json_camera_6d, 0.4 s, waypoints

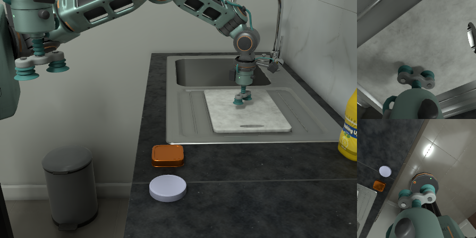R -195 -66 525, 0 91 42, -69 31 -66, 40. L 202 -58 1155, 1 91 42, -69 31 -66, 40. Camera 1325, 0 -91 -42
{"right": {"position": [-0.195, -0.066, 0.525], "rotation": [0.727, 0.289, -0.623, -0.687, 0.308, -0.658], "gripper": 0.040}, "left": {"position": [0.202, -0.058, 1.155], "rotation": [0.728, 0.285, -0.623, -0.685, 0.313, -0.658], "gripper": 0.040}}

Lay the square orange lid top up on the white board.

{"right": {"position": [-0.196, -0.066, 0.524], "rotation": [0.727, 0.288, -0.624, -0.687, 0.310, -0.657], "gripper": 0.040}, "left": {"position": [0.162, -0.083, 1.084], "rotation": [0.728, 0.286, -0.623, -0.685, 0.315, -0.657], "gripper": 0.040}}
